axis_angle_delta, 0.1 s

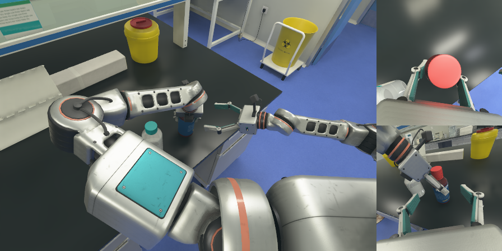R 541 255 160, 35 87 -35, 93 -37 0, 120. L 581 354 94, 44 1 -90, 2 -100 0, 69. Camera -15 385 769, 64 -4 -77, 2 -100 7

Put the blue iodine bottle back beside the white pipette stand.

right position: 0.0 0.0 0.0
left position: 0.0 0.0 0.0; rotation: -0.92 -0.38 -0.06 0.2; gripper: 5.9
